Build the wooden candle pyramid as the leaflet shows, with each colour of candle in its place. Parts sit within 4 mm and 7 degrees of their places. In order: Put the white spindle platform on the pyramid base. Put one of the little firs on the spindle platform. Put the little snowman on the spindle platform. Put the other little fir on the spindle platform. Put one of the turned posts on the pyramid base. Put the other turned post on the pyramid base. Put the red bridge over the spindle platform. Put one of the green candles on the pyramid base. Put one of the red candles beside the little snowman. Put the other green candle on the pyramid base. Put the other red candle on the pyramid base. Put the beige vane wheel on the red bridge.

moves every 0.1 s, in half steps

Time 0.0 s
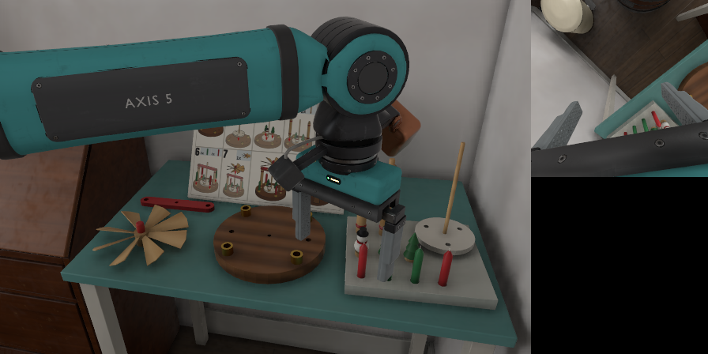C529 R523589354500600500427500568110

R498498500
R509496511
R525494527500498498500
R549496551502492498500
R571502570504484496500
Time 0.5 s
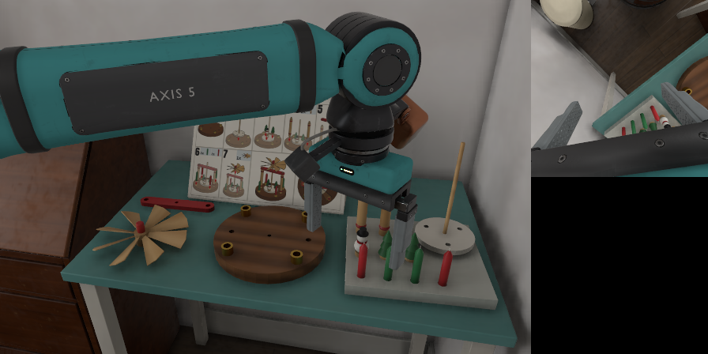C529 R529589360501600501425500566110

R586508583504476496500
R591514588507474495460
R591516588507472495460
R591518588509470495460
R591520588509470495460
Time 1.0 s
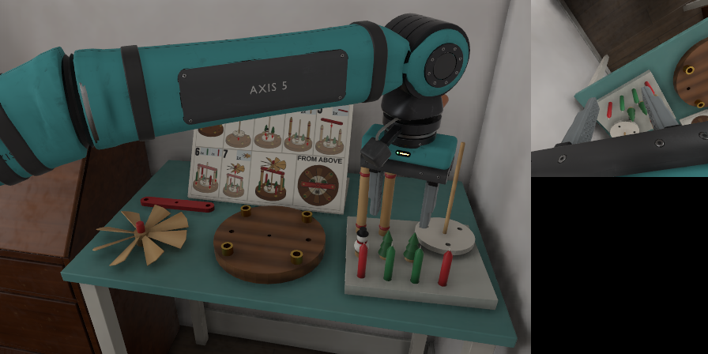C529 R550592379503600506412500548049

R591520588509470495470
R591520588509470495500
R591520588509470495500
R591522588510468497500
R589520590510468497500
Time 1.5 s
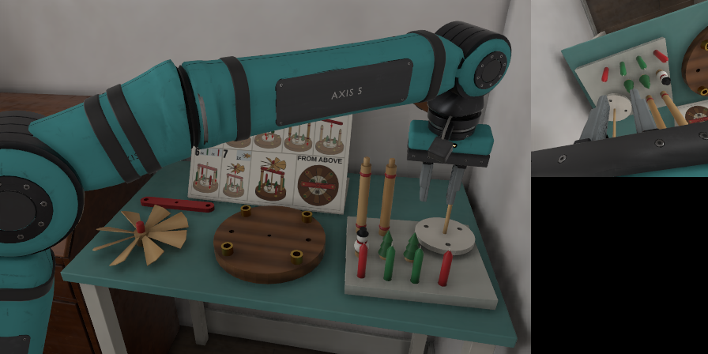C529 R571598399503599513403500526029

R589520590510470497500
R587520591508472497500
R581522591508472499500
R575522590508474499500
R556518582506480499500
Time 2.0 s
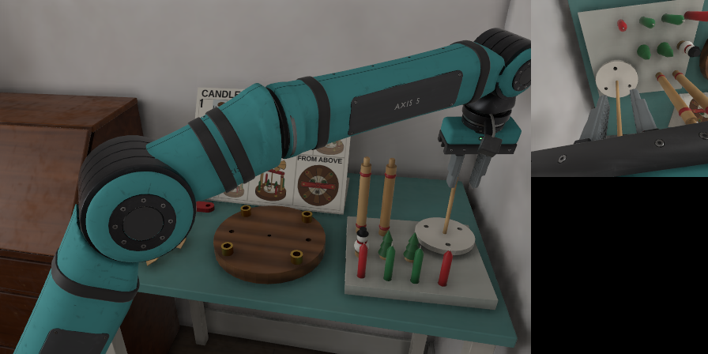C529 R590603420501598519400500504029

R533514568504488498500
R511506547
hold
hold
R498496500
hold
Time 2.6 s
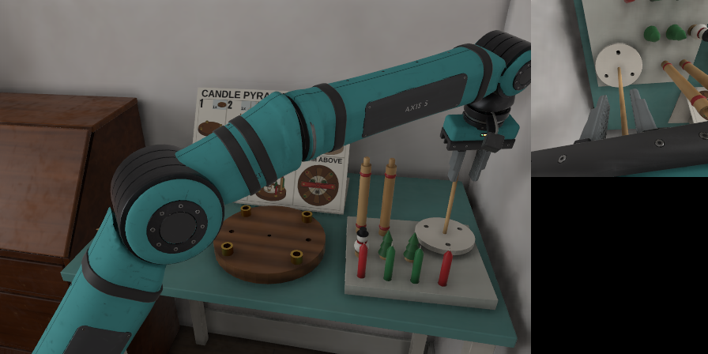C529 R593605427500598521400500501029

hold
hold
R496496500
R494494499
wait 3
R499500510
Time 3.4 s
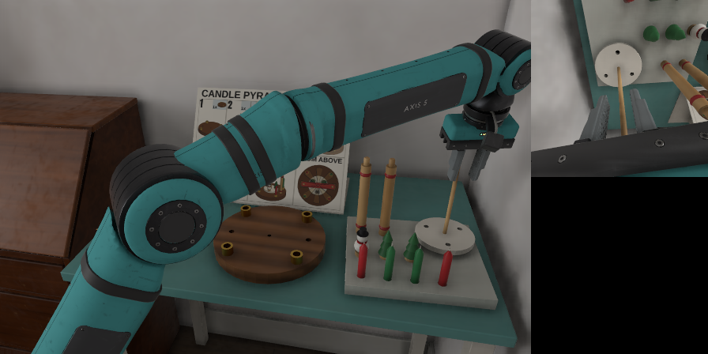C529 R593604427500598521400500501029

R500504522
R501506532
R498506534
R497504530
R498502522
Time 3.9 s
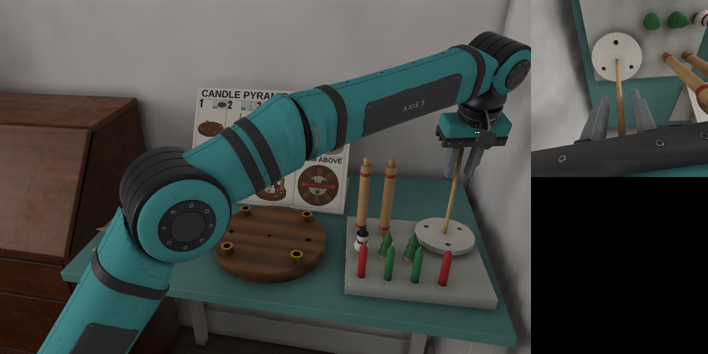C529 R593606434500598521400500501029

R497500514
hold
hold
R498496500
R498496500500500500470
hold
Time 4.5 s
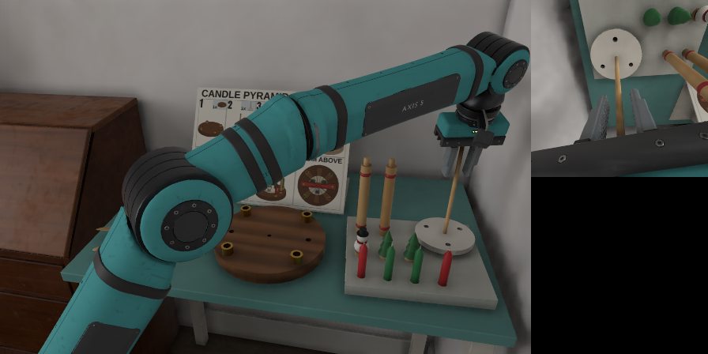C529 R593606435500598521400500501028

hold
hold
hold
hold
R498488500
R498472500
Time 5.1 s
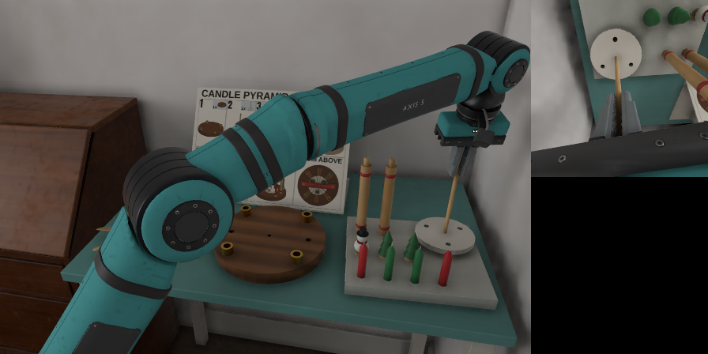C529 R593606435500598521400500501007

R494452499
R490436497
R473422485498500500500
R451412469494500499500
R426412454492500501500
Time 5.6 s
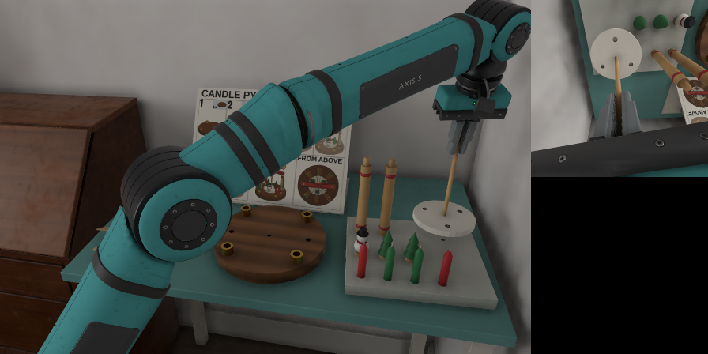C529 R588591432500598519400500501007

R407418446490500499500
R395438449490502501500
R384456456492502499500
R375474469494502499500
R369486486
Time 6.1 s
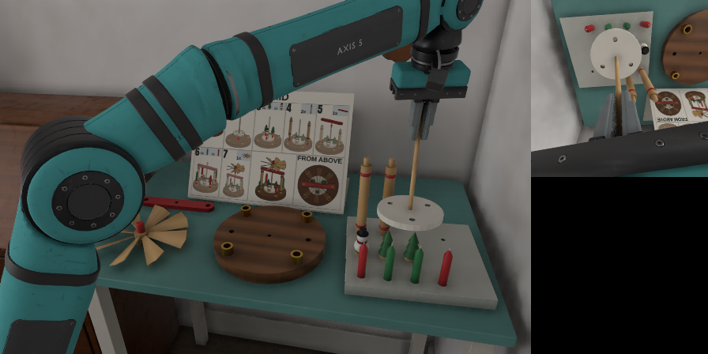C529 R564580422501599513400501502007

R367498502
R370508517502502500500
R370514529504502502500
R372520535506502501500
R375524541506502501500
